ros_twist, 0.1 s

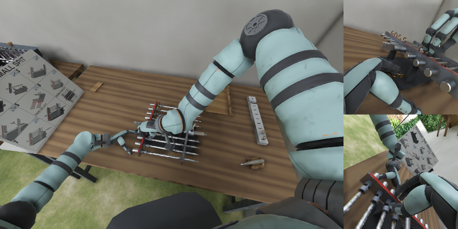R 417 -3 105, 17 13 -98, 47 86 20, 16, tips 13 25 104, 18 54 105, 4 53 106. L 434 51 26, -57 -73 -39, -79 62 -1, 81, tips 13 10 103, 18 -89 104, 4 -90 105. Base. Camera 110 -20 612, 60 -17 -78, -25 -97 2

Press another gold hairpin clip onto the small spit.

right_twist: {linear: {x: 0.000, y: 0.000, z: 0.000}, angular: {x: 0.00, y: 0.00, z: 0.00}}
right_gripper: {position: 0.017}
right_thumb: {thumb_x: 0.000, thumb_y: 0.000, thumb_z: 0.000}
right_index: {index_x: 0.000, index_y: 0.000, index_z: 0.000}
right_middle: {middle_x: 0.000, middle_y: 0.000, middle_z: 0.000}
left_twist: {linear: {x: -0.002, y: 0.027, z: -0.011}, angular: {x: 0.00, y: 0.00, z: 0.00}}
left_gripper: {position: 0.081}
left_thumb: {thumb_x: 0.000, thumb_y: 0.000, thumb_z: 0.000}
left_index: {index_x: 0.000, index_y: 0.000, index_z: 0.000}
left_middle: {middle_x: 0.000, middle_y: 0.000, middle_z: 0.000}
cmd_vel: {linear: {x: 0.000, y: 0.000}, angular: {z: 0.00}}
